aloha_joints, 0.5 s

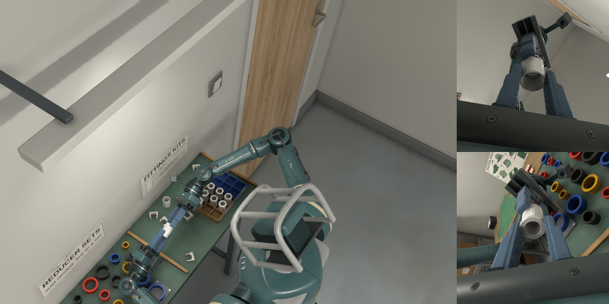R joints 93 47 -109 105 -14 31 140, 443 -13 215, -1 94 -35, 65 -26 -71, 30. L joints 15 3 -4 89 -67 82 -152, 444 30 199, 0 -94 34, 28 32 90, 29. Torso joints 476. Base. Camera -111 683 1764, 29 -55 -78, -83 -55 8
[0.263, 0.061, -0.073, 1.551, -1.170, 1.428, -2.653, 0.26, 1.617, 0.813, -1.903, 1.826, -0.239, 0.537, 2.446, 0.27, 0.476, 0.000, 0.000, 0.000]

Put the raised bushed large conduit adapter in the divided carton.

[0.265, 0.061, -0.073, 1.552, -1.170, 1.430, -2.658, 0.40, 1.617, 0.815, -1.903, 1.827, -0.235, 0.536, 2.451, 0.17, 0.476, 0.000, 0.000, 0.000]
